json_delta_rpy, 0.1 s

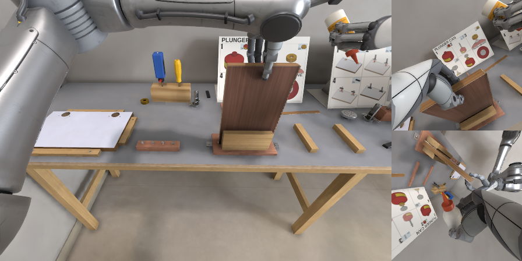R 720 -327 348, 91 40 -10, -41 88 -25, 36, tips 14 25 134, 25 77 135, 6 78 135, -11 72 131. L 606 -112 276, 4 -14 -99, -100 -7 -3, 18, tips 15 -31 134, 25 -66 136, 6 -66 135, -11 -65 131. Base. Camera 141 9 454, 75 10 -65, 13 -99 0

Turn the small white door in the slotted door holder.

{"right": {"position": {"x": -0.4, "y": -0.3, "z": 0.2}, "grip": 0.21}, "left": {"position": {"x": -3.0, "y": 14.8, "z": 6.4}, "rotation": {"roll": -3.1, "pitch": 0.2, "yaw": 0.0}, "grip": 0.29, "thumb": {"thumb_x": 0.0, "thumb_y": 4.0, "thumb_z": -0.4}, "index": {"index_x": 0.1, "index_y": -5.4, "index_z": -0.9}, "middle": {"middle_x": 0.0, "middle_y": -4.6, "middle_z": 0.0}, "ring": {"ring_x": 0.0, "ring_y": -5.7, "ring_z": 0.0}}}
